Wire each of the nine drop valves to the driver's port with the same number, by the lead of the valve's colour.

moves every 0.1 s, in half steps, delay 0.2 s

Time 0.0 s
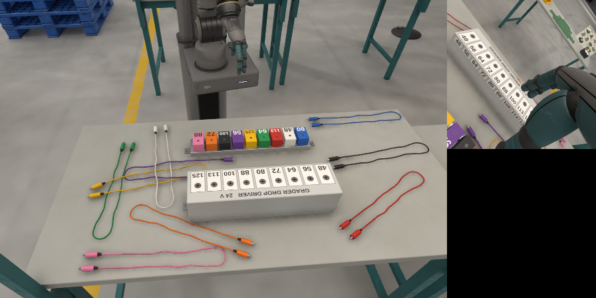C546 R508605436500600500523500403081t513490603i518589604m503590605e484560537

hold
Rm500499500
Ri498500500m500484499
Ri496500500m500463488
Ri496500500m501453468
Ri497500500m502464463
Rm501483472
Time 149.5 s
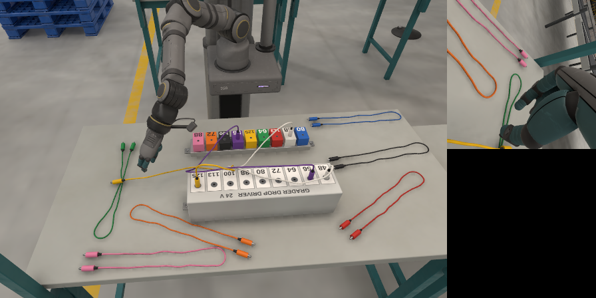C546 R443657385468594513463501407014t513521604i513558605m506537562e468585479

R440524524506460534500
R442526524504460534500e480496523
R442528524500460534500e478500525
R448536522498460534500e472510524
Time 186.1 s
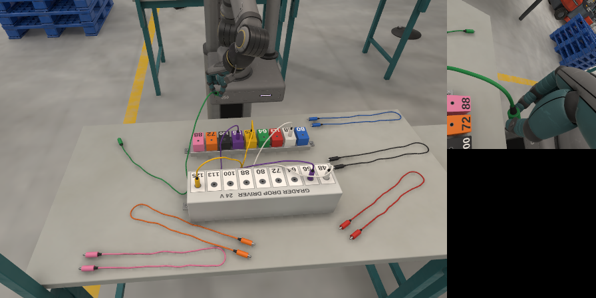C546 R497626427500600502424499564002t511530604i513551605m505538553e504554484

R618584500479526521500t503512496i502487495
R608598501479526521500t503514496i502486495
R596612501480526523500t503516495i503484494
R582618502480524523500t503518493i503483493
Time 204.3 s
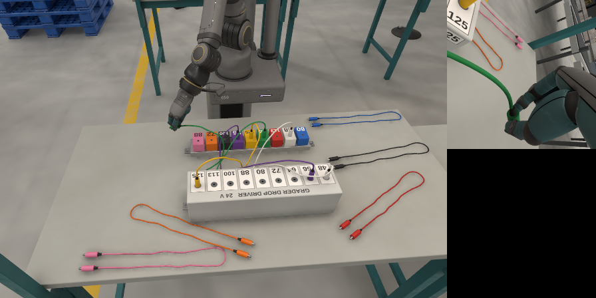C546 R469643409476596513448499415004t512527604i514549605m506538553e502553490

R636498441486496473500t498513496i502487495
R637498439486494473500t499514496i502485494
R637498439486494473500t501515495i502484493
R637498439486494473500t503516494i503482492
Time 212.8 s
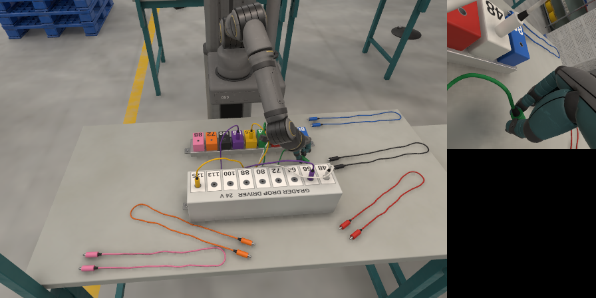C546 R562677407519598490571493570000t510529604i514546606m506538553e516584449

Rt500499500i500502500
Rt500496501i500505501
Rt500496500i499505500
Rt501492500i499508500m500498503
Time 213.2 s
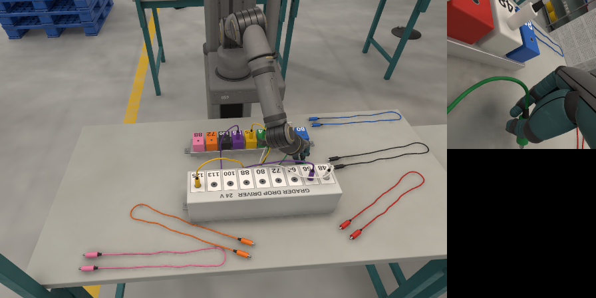C546 R562681408519598490571493570001t510529604i514547605m506538553e516586448

Rt502493500i499509500m500499503
Rt502495500i499507500m500499506
Rt502498500
Rm500500505
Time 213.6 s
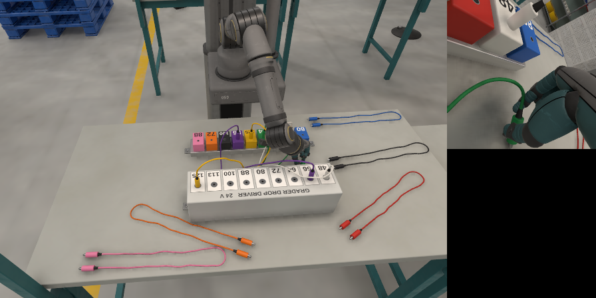C546 R562681408519598490571493570012t511522605i513556605m506537555e516586448

Rm500500504
Rm500500502
Rm499500502
R498496500
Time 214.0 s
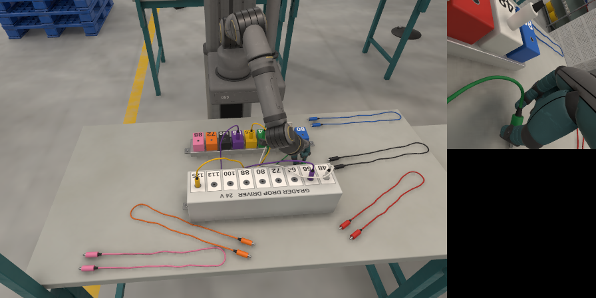C546 R562681408519598490571493570014t512521604i513558605m506536561e516586448

R498476500
R498450500
R500422500
R500408500
R500426500e502460526
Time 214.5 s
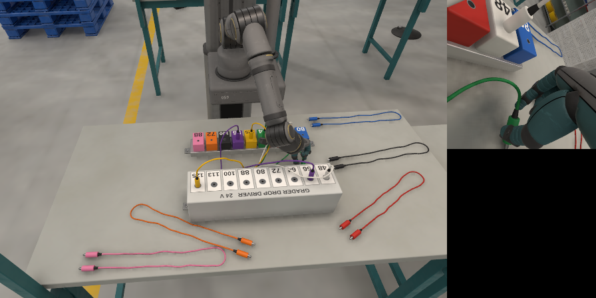C546 R562677408519598490571493570014t513521604i513559605m505536562e516583450

R498454500
hold
hold
hold
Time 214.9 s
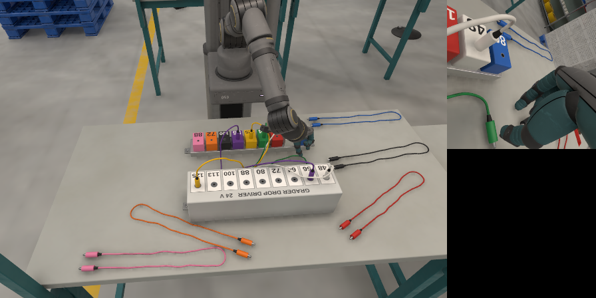C546 R562666408519598490571493570014t513521604i513559605m505536562e516578453

hold
R502476494
R505456486498504500500
R507448480498516504500
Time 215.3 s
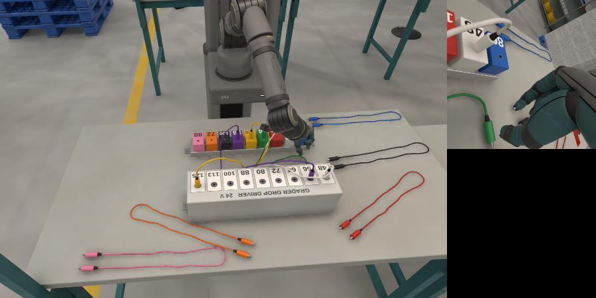C546 R562665407519598490571493570014t513521604i513559605m505536562e516577453

R510454479497528510500
R512462477499538514500
R512468475499542516500
R512472473499544516500
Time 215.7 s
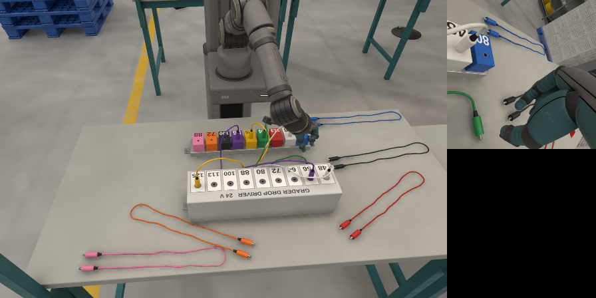C546 R563658404514598487578497562014t513521604i513559605m505536562e517574456

R512474471499544514500
R514474469499546514500
R514474467501546514500
R516474465501546514500
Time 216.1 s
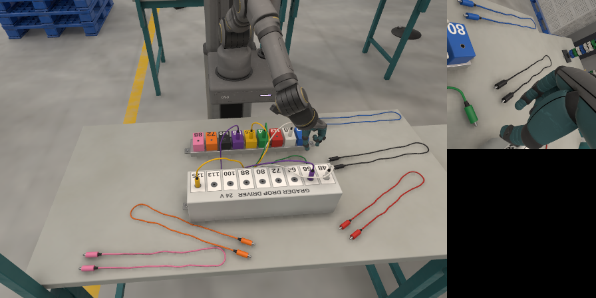C546 R564654400504599485589503545014t513521604i513559605m505536562e518571459

R517474463501546514500
R519474459501546514500
R521472457501546514500
R527470454499544514500
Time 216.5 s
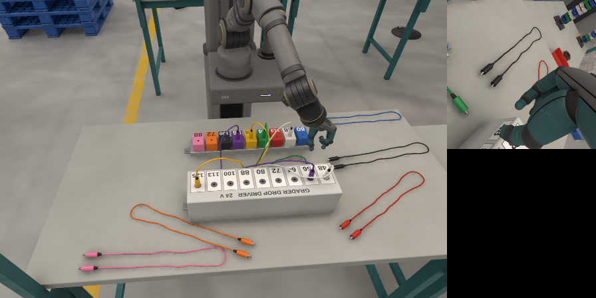C546 R567651395493599486597510522014t513521604i513559605m505536562e521570460

R533472460497544514500
R530494498489538513500
R521522542481532511500
R507546577472514506500
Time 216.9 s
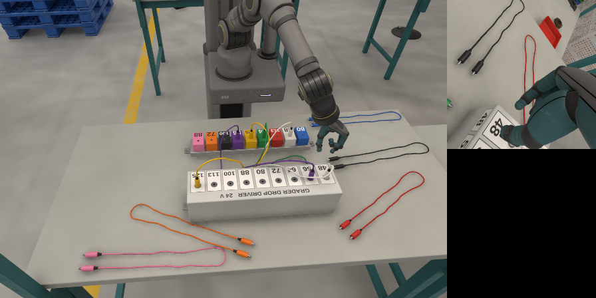C546 R571646388481598489598519495014t513521604i513559605m505536562e528572461

R492558592466498502500
R484560587462482499500
R483556577462474495500
R482554563462468493500e435480506
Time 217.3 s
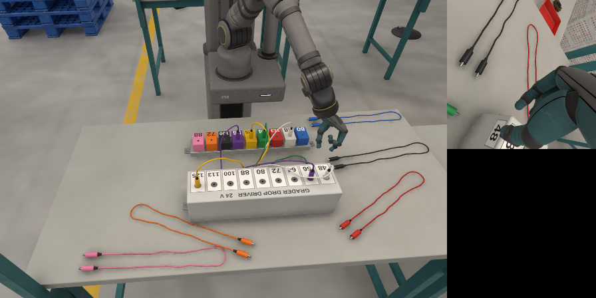C546 R572653398478595477597519488014t513521604i513559605m505536562e528565469

R482554555464466494500
R481552545468468496500
R481546537472470496500
R488532527476474492500
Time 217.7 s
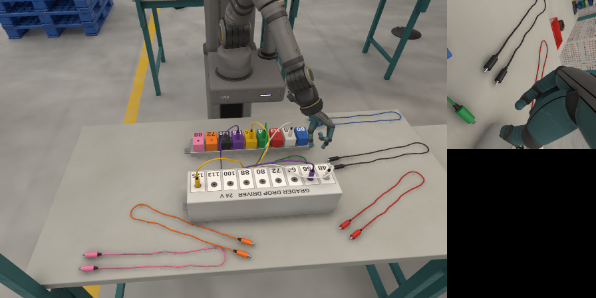C546 R570663409488588454599515502014t513521604i513559605m505536562e514561470

R495526516481480491500
R497524508485486491500e403578453
R500520504e446554470
Re473530484
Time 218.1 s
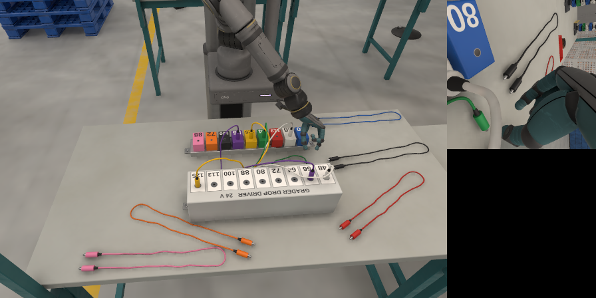C546 R569668412495583445598513512014t513521604i513559605m505536562e496570461

hold
hold
hold
R499518492498500498500t500501500i500499500e499518488
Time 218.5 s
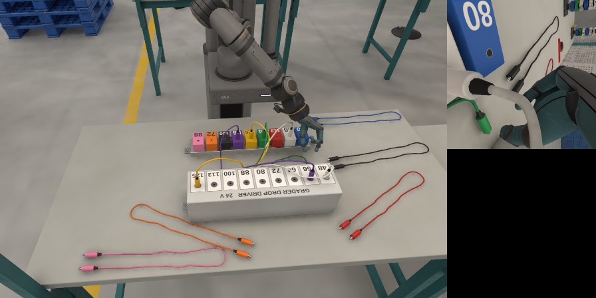C546 R569670413498581442598512514014t513521604i513559605m505536562e489577457

R499536484t500502500i500498500
R498552476496500498500t501507499i501493499m500500499
R498558472t500501500i500498500m500501500
R498556472t501506499i501493499m500500499
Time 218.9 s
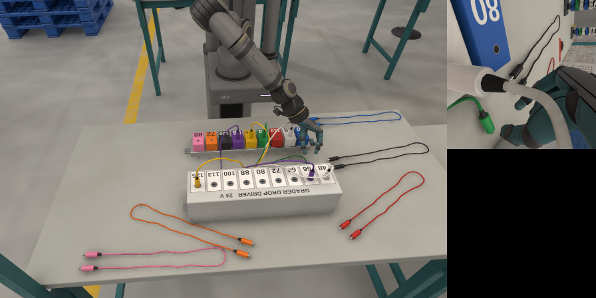C546 R569673411499581441598511514013t513522604i513558605m505536562e489578456

R498552476t499500500i499500500m500500501
R499542484t500504499i500496499m501500500
R499532490t499498501i499502501m500500501
R498520496
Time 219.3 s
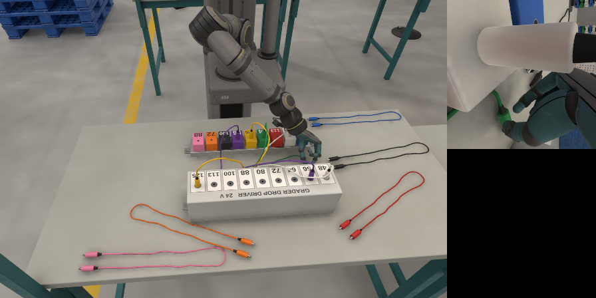C546 R569683407499580441598511513006t513526604i513553605m505536562e488589450

hold
Rt500499500i500498501
R498514498i500497501
Ri500496501
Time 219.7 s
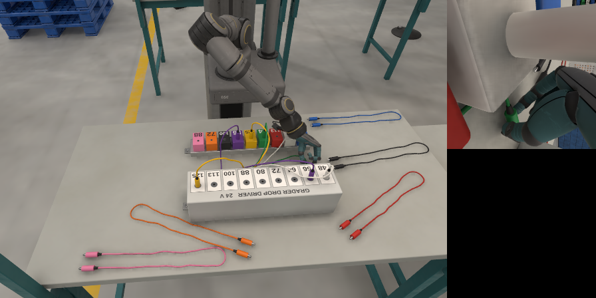C546 R569684407500580440598510514007t512524605i513551605m505536563e488591449

Ri500495500
R494514496t500501500
Rt501508498i501493497m500500499
Rt502515496i503487494m500500497
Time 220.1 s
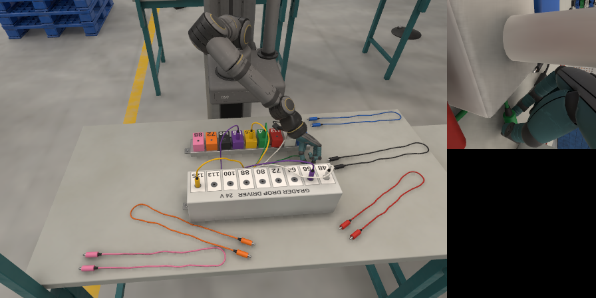C546 R569684407500580440599510514006t512523605i513547606m505536563e488591449

Rt502519494i503482492
Rm500500497
Rm500500497
Ri501482492
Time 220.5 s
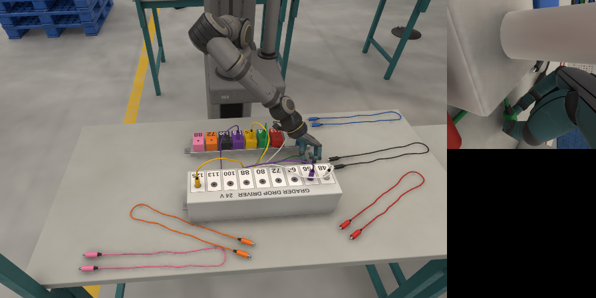C546 R570683406500580440599510514002t512527604i516547606m505536560e488591449

Rm500500497
R492514499
R494504496
R494494496t503517494m500500498
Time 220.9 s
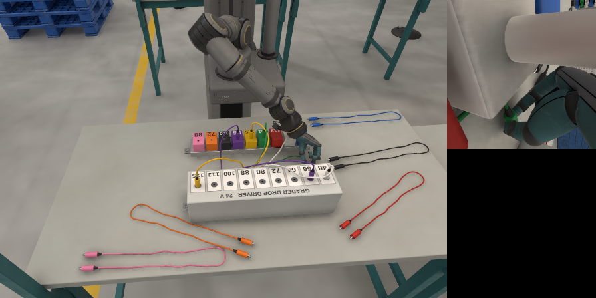C546 R569684407500580440599510514003t511526604i513546605m505536557e488591449

R494480496
R496464496500502502500
R498448500t503515495i503485494m500501498
R500450500t503509498i502491497
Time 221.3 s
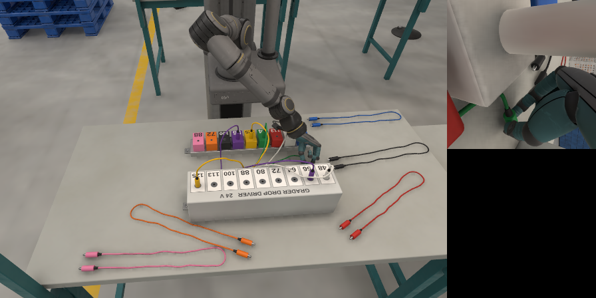C546 R569682406499580440599511513003t511526604i513546605m505537555e489588450

R500464500t502507498i501492497
hold
hold
R498498500
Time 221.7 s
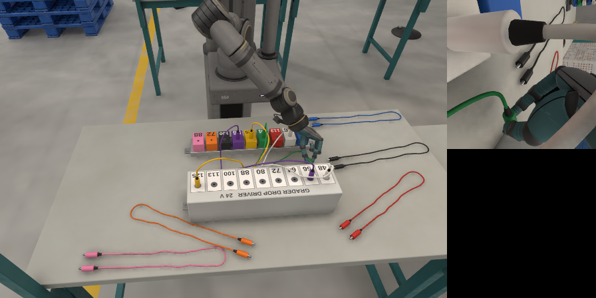C546 R569676406499580440599511513004t512526604i514547606m505538553e490582453

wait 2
R498516500
R498532500e485538483
R498546500
R500548500t501507498i501494498
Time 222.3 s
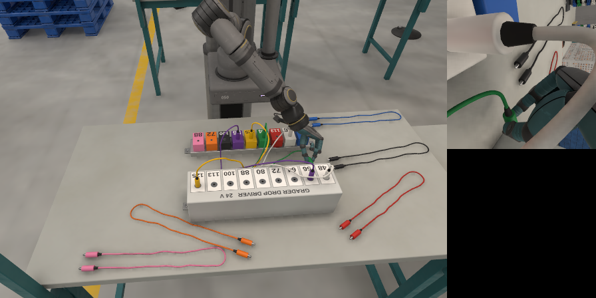C546 R569676406499580440599511513004t512525604i514547605m505538553e490581453

R500538500t500502499i500498499
R500526500t500499500i500501500
Rt500499500i500501500
Rt500498500i500502500
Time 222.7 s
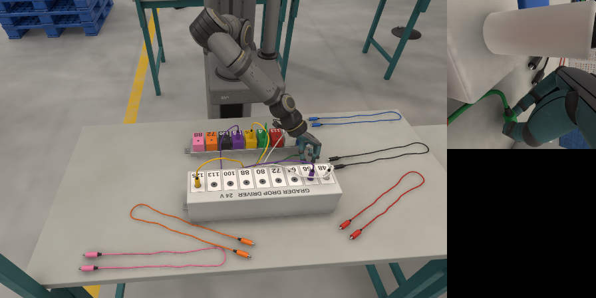C546 R569683406499580440599511513005t512525604i513547605m505538553e488590449

Rt500498500i500503500
R498502500t500495500i499509500m500500501
R498480500t501495500i499512500m500499504
R500454504t501497500i499514500
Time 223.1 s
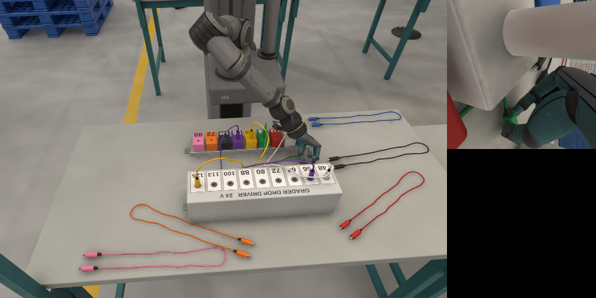C546 R569684406499580440599511513008t512522604i513548605m505538553e488591449

R502428524t501501500m500499506
R503420546i500501500
R503440546i500497501m500500505
Rm500500502
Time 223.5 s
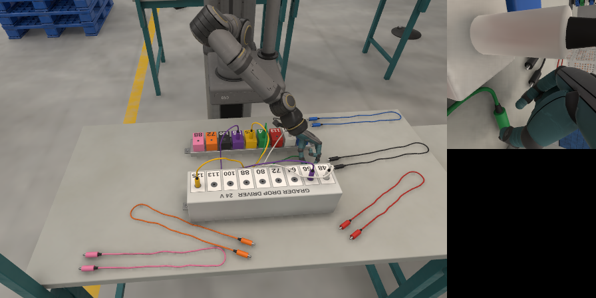C546 R569677408499580440599511513017t513519604i512562605m505536559e489582453

Rm500500502
hold
hold
R498482502e497488510
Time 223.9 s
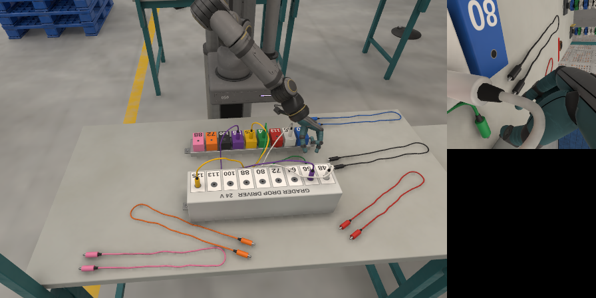C546 R569671413499580440599511513015t513520604i513559606m505536562e490577456

R498466500
R494466498502502500500
R492478493504504500500
R492504493
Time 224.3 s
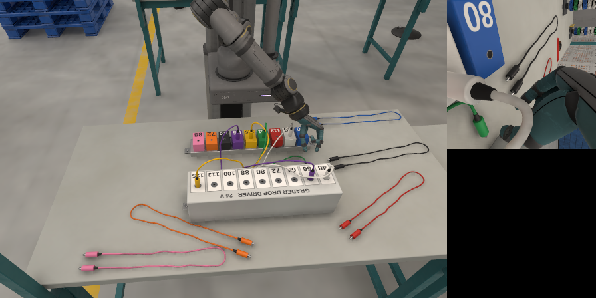C546 R569669413499580440599511513014t513520604i513558606m505536562e490574459

R496522496
R498526498
hold
hold
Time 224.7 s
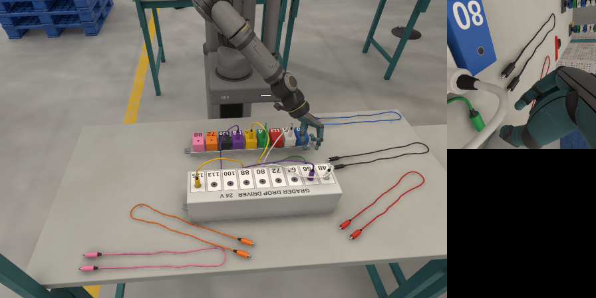C546 R568669412497581442599511511014t513520604i513558606m505536562e490575458

hold
hold
R499516492t500502500i500496500
R497534484i500496499
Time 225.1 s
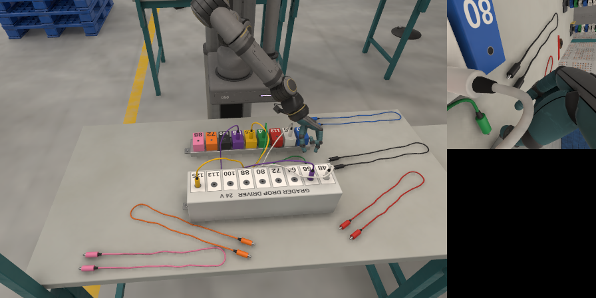C546 R568671412497581442599511511014t513520604i513558606m505536562e490576457

R498550476498502500500t500508499i501491498m500501499
R496556474t500501500i500498500m500501500
R496558474t501505499i501494499
R498556478t500499501i500503501m500500501
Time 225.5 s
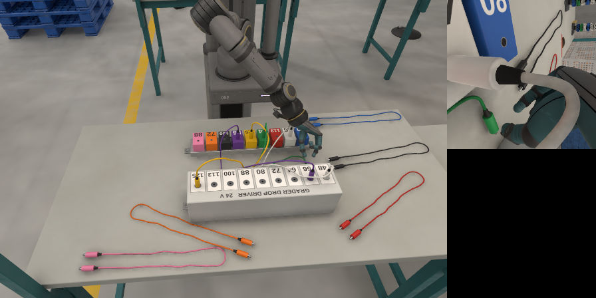C546 R568676410497581441599511511007t513524604i513552605m505536562e489580455

R497548484
R499534490
R498522496
Rt500504500i500499501
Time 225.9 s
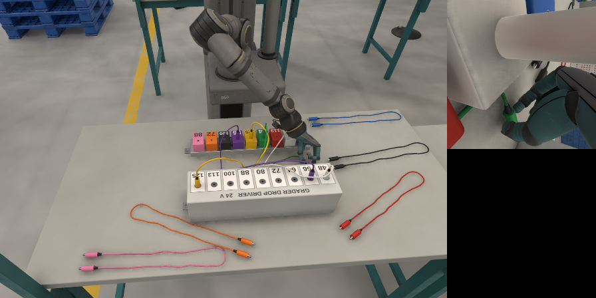C546 R568684406497581441599511510008t513524605i513553605m505537562e489589450

Rt500507500i500497501
hold
Rt500504499i500499500
Rt501510496i501493497m500500498
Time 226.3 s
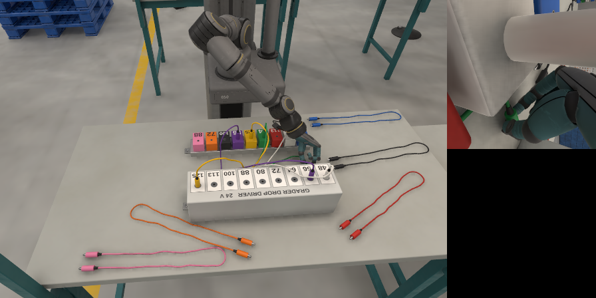C546 R568684407498580440599510511004t513527606i513550606m505537562e488591449

Rt502517493i503486494m500500497
Rt502518493i503484493
Rm500500497
Ri503484494m500500497
hold
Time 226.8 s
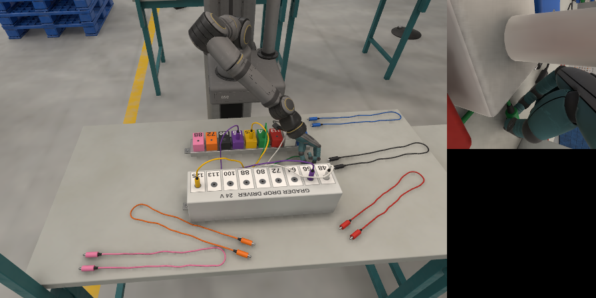C546 R568684406498580440599510511002t513529604i513550605m505537560e488591449

Rm500500497
R492510495e500506498
R492504495
R492490495m500500498
R494476496
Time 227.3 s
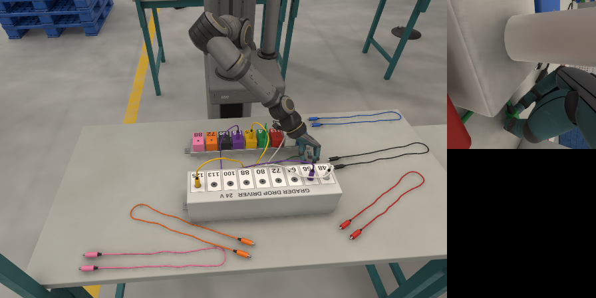C546 R568684406498580440599510511002t513530604i513550605m505537556e488591449

R496456498
R500442500t501511496i501489496m500501498
R500452502t501507498i500493498
hold
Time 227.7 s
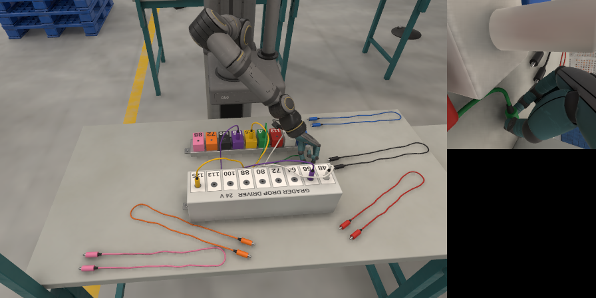C546 R567680406497581441599511510002t513530604i514550605m505537554e489585452

hold
hold
hold
hold
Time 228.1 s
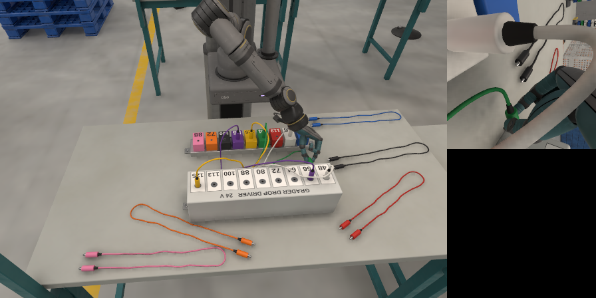C546 R568675406497581441599511510003t513529604i513551605m505538553e490581453

R498474498502502500500
R498450496506506500500
R496430496518516501500
R496424494528524500500
R497416488534532496500
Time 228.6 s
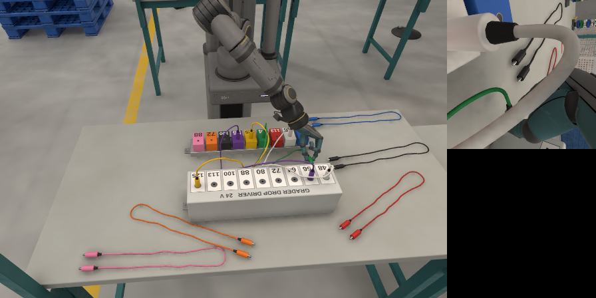C546 R567672406496582443599511509003t513529604i513551605m505538553e495574457

R501406482537536493500t501509497
R500400478537538491500t501508498
R494404477539538491500
R488410477541538491500
